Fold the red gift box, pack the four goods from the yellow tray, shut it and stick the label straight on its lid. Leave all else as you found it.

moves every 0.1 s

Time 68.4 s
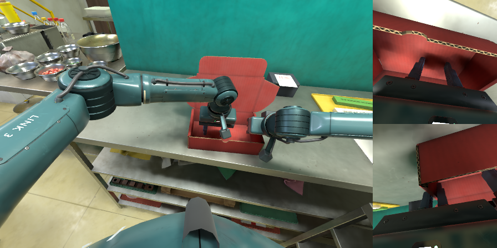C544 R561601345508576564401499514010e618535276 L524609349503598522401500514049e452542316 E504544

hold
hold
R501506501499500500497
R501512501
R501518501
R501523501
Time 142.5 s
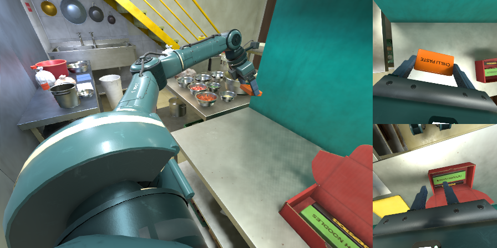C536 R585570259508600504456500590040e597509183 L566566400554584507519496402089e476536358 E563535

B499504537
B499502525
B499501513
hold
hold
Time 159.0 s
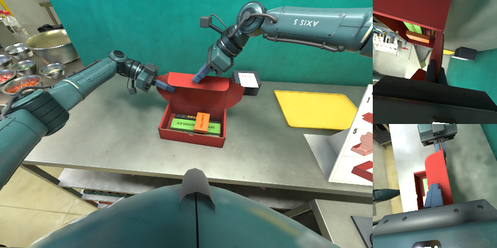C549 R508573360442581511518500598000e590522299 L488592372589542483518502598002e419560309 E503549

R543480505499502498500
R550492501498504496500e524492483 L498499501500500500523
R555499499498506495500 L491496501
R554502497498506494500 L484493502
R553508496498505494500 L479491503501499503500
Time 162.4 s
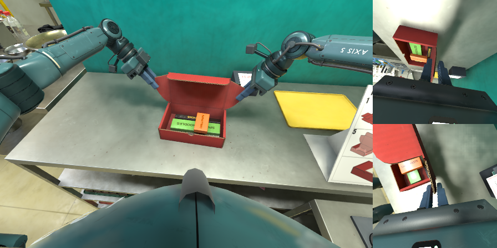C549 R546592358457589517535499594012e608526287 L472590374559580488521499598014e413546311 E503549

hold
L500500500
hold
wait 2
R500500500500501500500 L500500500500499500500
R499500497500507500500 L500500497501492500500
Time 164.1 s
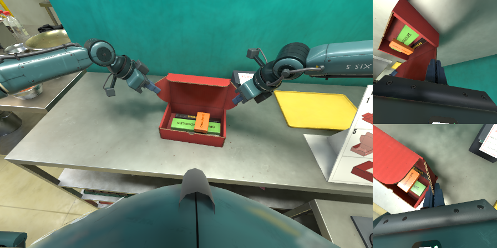C549 R542592353475587541583498556002e608516284 L473590367554578532452497588002e390542297 E503549

R494500497500518500500 L503501494500480499500
R494500496500518500500 L504501494500480499500
R494501496500518500500 L505501494500480499500
R494501497500518500500 L505501495500480499500
R493500498500518501500 L505501495500480499500
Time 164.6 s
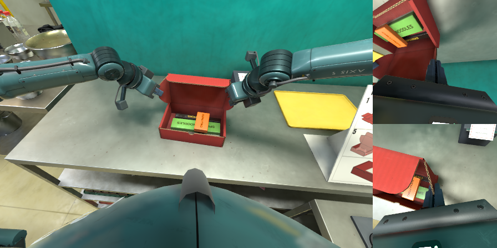C549 R539592351489587549597498526002e603514288 L476590363540577550424497565002e390541297 E503549

R493501498500518501500 L505501496500480499500
R493501498500518500500 L506501496500480499500
R493500498501518500500e480496512 L506502497500480499500
R493501499501518501500e481496511 L506502497500480499500
R493501499501517501500e481498511 L506502497501480499500
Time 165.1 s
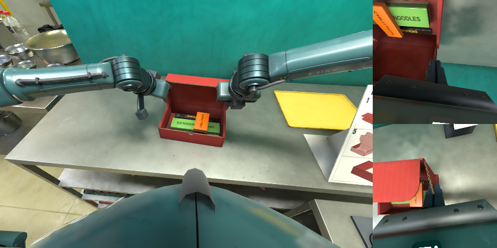C549 R535592351504586551600500493002e594513294 L479590361521576562406499534002e397543302 E503549

R494502499502516500500e483500510 L506503497502482499500
R496504496508511499500e486501508 L502506494507488498500
R498507492514505497500 L499509492513495497500
R499509491516501496500 L497511490516499497500
R499510491517501496500 L497511491517499498500
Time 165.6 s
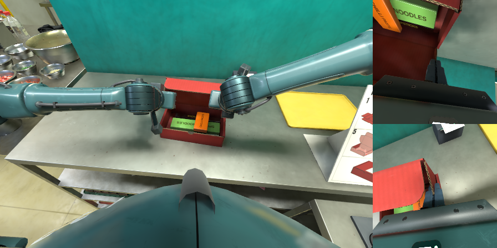C549 R533595348514575565597501478002e588515299 L480593358514562577401501517002e399550303 E503549

R499511492517501496500 L497512491517499498500
R499511492517501496500 L497512491517499498500
R499512492517500496500e481519512 L497513492517499498500
R499511493515500497500e478518511 L498512493515499498500
R499507495509501498500e487514507 L498507496509499499500
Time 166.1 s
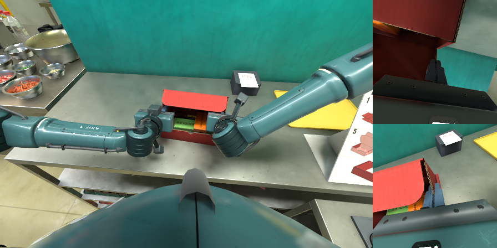C549 R532600344518549585598502479002e579524304 L479598353517533593401502517002e397562298 E503549

Re494505503 L499503499503499500500
hold
hold
hold
R500500499500500500516
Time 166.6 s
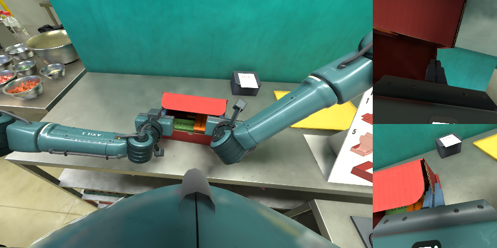C549 R532601344518547586598502478002e578526305 L479599353517531594401502517002e398563298 E503549

R500500498
R500499497499501500500
R499498497
R499498498499500500500
R499498498498500501500
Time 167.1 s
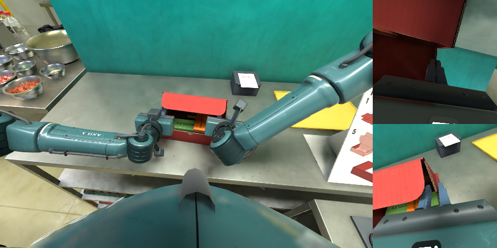C549 R532600342519548586597502478018e578526305 L479599353517531594401502517002e398563298 E503549

R499496494496500501500
R498493489494500501500
R496489483490498501500
R493486479486495501540
R491484481485491499540
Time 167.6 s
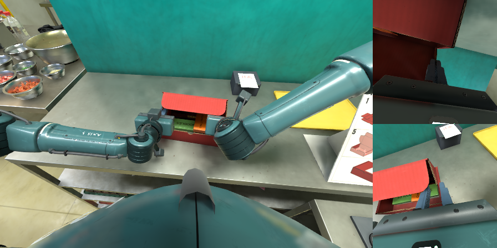C549 R529595334513562577598500483029e582520302 L479599353517531594401502517002e397563298 E503549

R491486486486488497540
R491488491488486497533e512477486
R490489494489484497500e511479486
R490490495490484496500e511481487
R491490495490484496500e510484487
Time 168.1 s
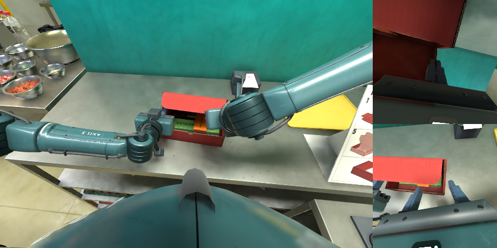C549 R524588330499577564599493511066e588508295 L479599353517531594401502517002e397563298 E503549

R491491497491484496500e509486488
R491490498491483496500e507487489
R491491499491483495500e503488492
R492492501492484494500e500489494
R492493503492483494500e497491496
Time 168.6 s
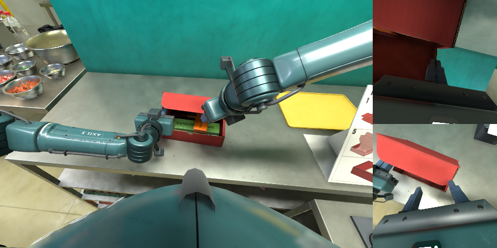C549 R520584329489586549590489541066e591501290 L479599353517531594401502517002e397563298 E503549

R492494504492483493500
R492494506493483493500
R493495507494483492500
R493495508494483492500
R493495510495484491500
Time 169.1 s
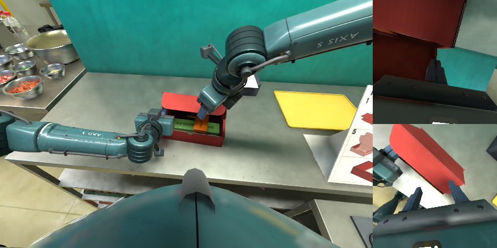C549 R516581333488593534571484568066e588499291 L479599353517531594401502517002e397563298 E503549

R494496511495484491500
R494496512495483491500
R494497512495483491500
R494497512496483491500
R494497512496483490500
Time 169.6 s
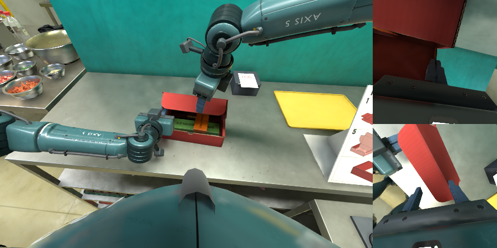C549 R513579339495597523544481588066e581502296 L479599353517531594401502517002e398563298 E503549

R494496513496484491500
R494496513496484491500
R495498512496485492500
R496506510497490495500
R499515508498496498500
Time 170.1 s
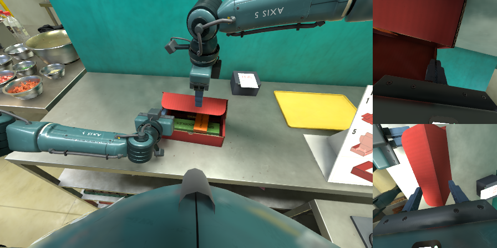C549 R511580345503599516520484597066e572505301 L479599353517531594401502517002e398563298 E503549

R502520507498499500500
R502519507498500501500
R502517510
R502514512
R501509509
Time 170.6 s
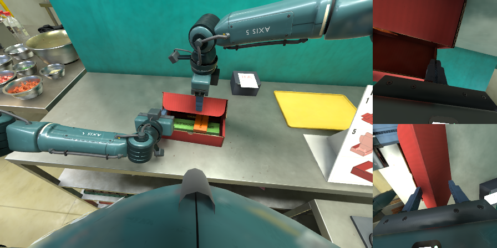C549 R512588350502599513520486597066e570512304 L479599353517531594401502517002e397563298 E503549

R501504504500500500474
R500501499
R499501495e499495498
R499501493
R499501494
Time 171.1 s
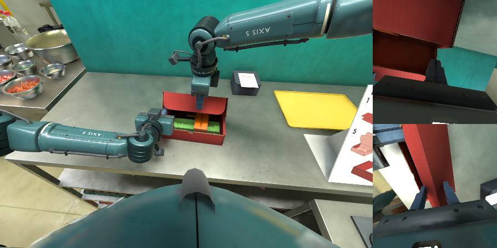C549 R511588348502599514520486597041e570511303 L479599353516530594401502516002e398563298 E503549

R499501496
R499501497
L500500500499500500500
hold
hold
L500500499499500500516
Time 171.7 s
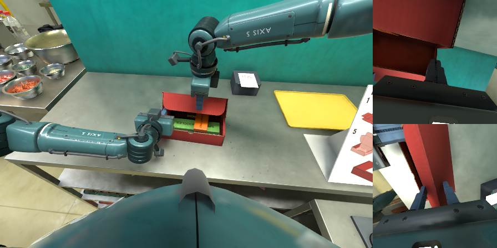C549 R511588348502599514520486597041e570510303 L479599353516530594401502517002e398563298 E503549

hold
L500499498
L499498495498500500500
L497495486493500501500e497490501
R499502498500500500503 L495491477489500502500
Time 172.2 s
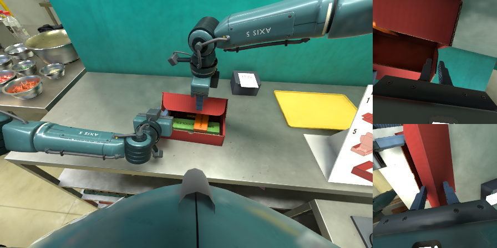C549 R511588347503599514520486597041e570510303 L478598350516535592401502517018e396561297 E503549

R499506496 L490488475487500503500
R498510494501500499504 L483489479487500503512
R499512494502499499500 L473492493489501502500
R499513494503499500500 L468495507491502502500
R499514495504500499500 L476498516489504504500
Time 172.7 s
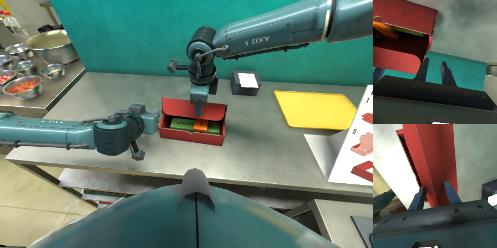C549 R511592345503598517519482597047e570510303 L468593343515554583402501518030e385552291 E503549

R499514496505500499500 L489499518486506505500e493476497
R500515497505500499500 L495499518483507506500e499475504
R500514497505500499500 L496499518483507506500e502479506
R500510498503500500503 L497499517483507505500e505481508
L497500517483507505500
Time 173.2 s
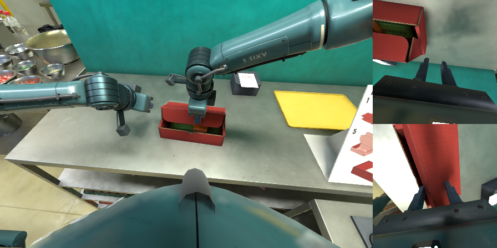C549 R510598343505597526518474595049e569510303 L464593352517574565404497529030e385541292 E503549

L497499517483507505500
R500501501499501500497 L498499516483507505500
L497500516483507506500
R500501500500500500500 L497500515484507505500
L499499509490504503500
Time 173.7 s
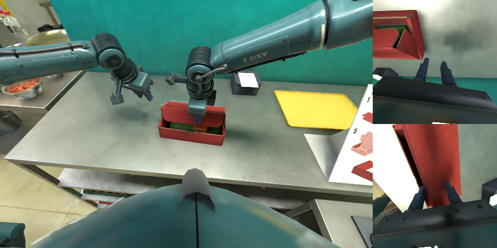C549 R510598343505597526519474595048e569510303 L462592361515593534410499543030e393535299 E503549

L500499503
hold
hold
hold
R500506497502500499497
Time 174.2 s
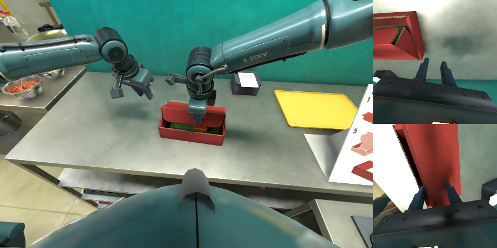C549 R510598343505596526519474595048e569510303 L462592362515594531410500544030e394535300 E503549

R499510494504499499500
R499512493504499499500
R499511494503500500500
R499510494503500500500
R499510494502500499532
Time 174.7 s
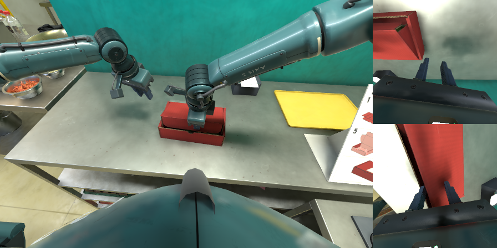C549 R510603340506594534518466592046e567510303 L462592362515594531410500544030e394535300 E503549

R498508492498500500500
R498505490495500501500
R498504490494500501500
R499505490494500501500
R499507493495500501500e500503502
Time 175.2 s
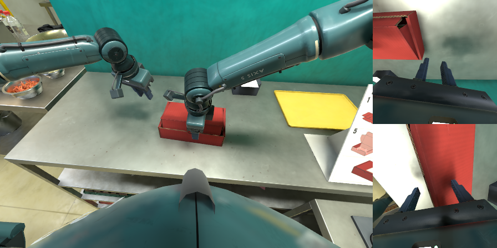C549 R509605335505596527518473595079e567511304 L462592362515594531410500544030e394535300 E503549

R499509495496500501500
R499506497497500500500
R500503498
R500501499
hold
R500502499
R500507499
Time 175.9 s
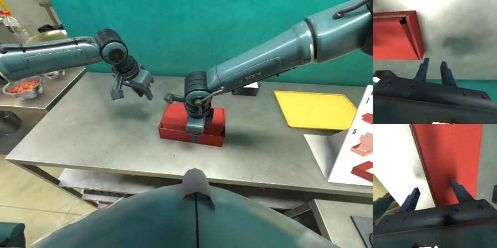C549 R509607335505597524518475595079e566513305 L462593362515594531410500544030e394535300 E503549

R500512499
R500515499
R500514499
R500509499
hold
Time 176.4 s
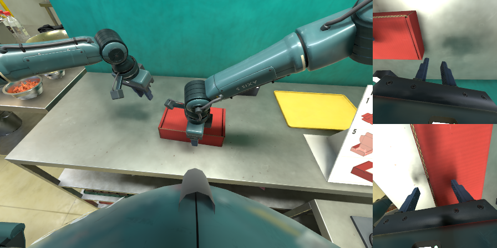C549 R509612334505597525518475595079e565516306 L462593362515594531410500544030e394535301 E503549

hold
R502486498
R506469497499500500460
R518459500500500500460
R532462501499500500460e535476482
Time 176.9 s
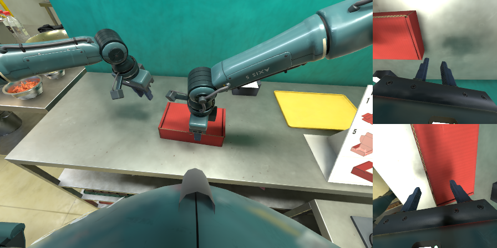C549 R512602334505597524518475595068e571510303 L462593362515594531410500544030e394535300 E503549

R541465503499500500468e541479478
R543468503e542485477
R543469503e541487475
R541471504e536490475
R526482502
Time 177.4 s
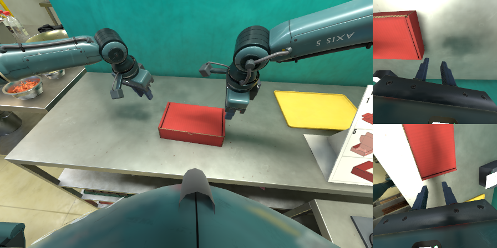C549 R534585335504597524518476595036e592501290 L462592362515594531410500544030e394535300 E503549

R510494500
hold
hold
R499501501500500500500
R498502500500500501500
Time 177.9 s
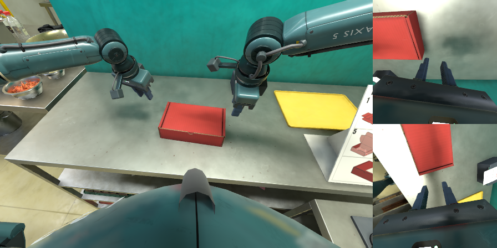C549 R536583335505597524518476595036e594501288 L462592362515594531410500544030e394535300 E503549

R494503499499502504500
R488505497497504509500e502503501
R482508496495506514500e503505501
R476509495494508518500e504508502
R470508496493511522500e505511503
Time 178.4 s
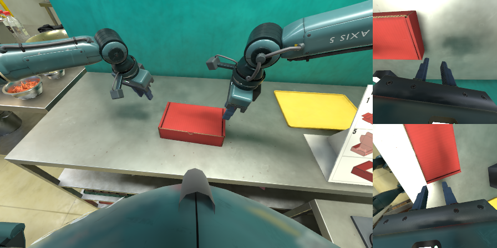C549 R529586333488598518530486595036e595503289 L462592362515594531410500544030e394535300 E503549

R466505498492514526500e507513503
R464502502491517529500e507515503
R464498507490520532500e508517502
R465493514489524534500e509519502
R471487523489528535500e511520501
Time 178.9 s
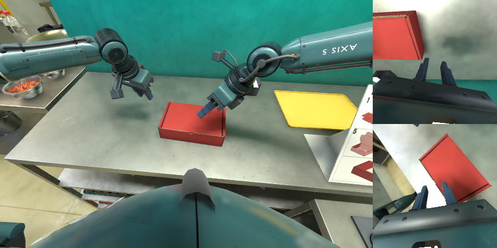C549 R510586336444581515557525578036e598511291 L462592362515594531410500544030e394535300 E503549

R480484532489532535500e510521501
R491484541489536535500e510521500
R505486548490538534500e510522499
R519491553490540532500e511522498
R534497554490541530500e509520498
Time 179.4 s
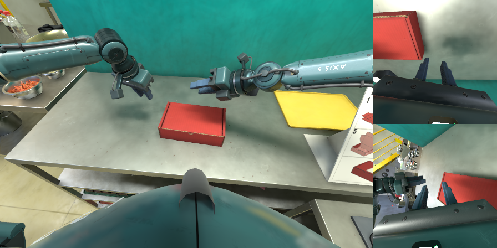C549 R508579358425544549561575527036e603522291 L462592362515594531410500544030e394535300 E503549

R547504552491542526500e509520497
R557510546492542524500e509520496
R564517537492541520500e509518495
R568522529493539517500e508516495
R567524519494536513500e507514495
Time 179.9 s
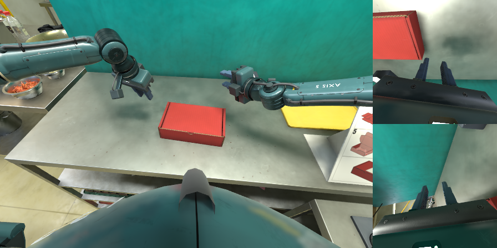C549 R538586380463530588526594479036e608532289 L462592362515594531410500544030e394535300 E503549

R564525511495532510500e504512497
R557523504495528508500
R549521499496524506500
R538517497497519504500
R527512497498514502500
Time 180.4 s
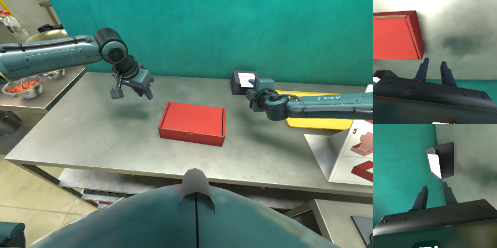C549 R566597381503535594500594465036e610538286 L462592362515594531410500544030e394535300 E503549

R515506498499508501500
R506503498
R501501500500501500500
R500500500
hold
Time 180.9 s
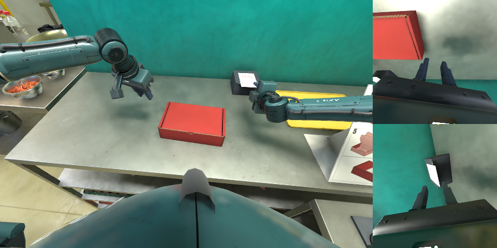C549 R570599380510536593496593465036e610539286 L462592362515594531410500544030e394535300 E503549

hold
hold
R501505509e494499506
R501510518
R501513522
R502513521
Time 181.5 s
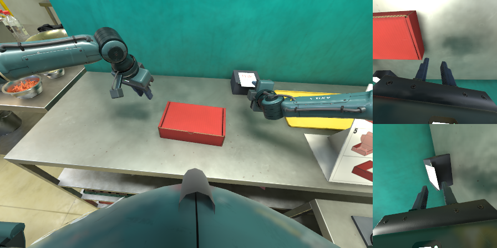C549 R571602386510536593496593465036e607540290 L462592362515594531410500544030e394534300 E503549

R502510519
R501507519
R501504518
R502502516
R501500510
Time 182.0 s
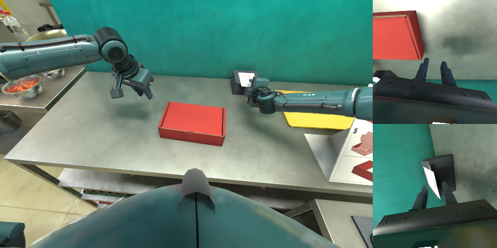C549 R572606396510536593496593465036e601544294 L462592362515594531410500544030e394534300 E503549

hold
hold
R500500500500500500464
hold
hold
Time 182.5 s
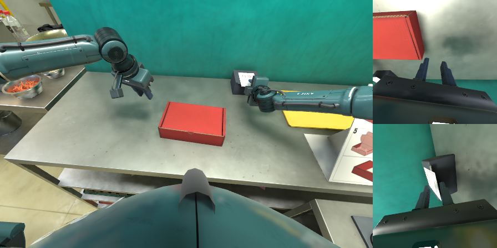C549 R572605397510536593496593465022e600544294 L462592362515594531410500544030e394535300 E503549

hold
hold
hold
hold
hold
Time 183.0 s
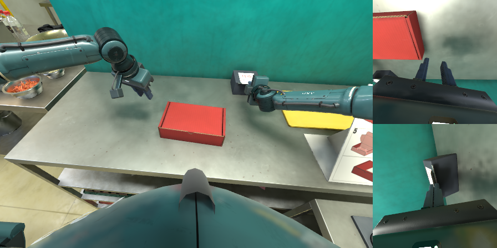C549 R572604398510534593497594466000e601544295 L462592362515594531410500544030e394535301 E503549

hold
hold
hold
hold
hold
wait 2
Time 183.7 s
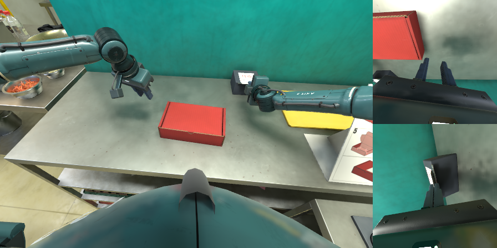C549 R572604398510534593497594466000e601544295 L462592362515594531410500544030e394535301 E503549

hold
R500500498 L511501505496496501500
R500494498 L523502508492491502500
R499488496 L529502509491488503500
R499484494e505484497 L528501509491487503500e542495522
